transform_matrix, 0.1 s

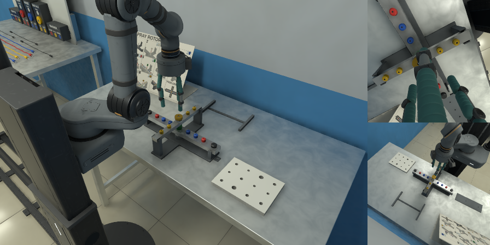R 376 -108 199, 1 -2 -100, -97 -26 -1, 70. Base. Camera -274 -706 777, 61 51 -61, 64 -77 -1
matrix: 0.261 -0.965 0.015 0.376 -0.965 -0.261 -0.018 -0.108 0.021 -0.010 -1.000 0.199; gripper: 0.070
base: 0.000 0.000 0.000

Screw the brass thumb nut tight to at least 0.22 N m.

matrix: 0.262 -0.965 0.005 0.365 -0.965 -0.262 -0.018 -0.107 0.019 0.000 -1.000 0.218; gripper: 0.072
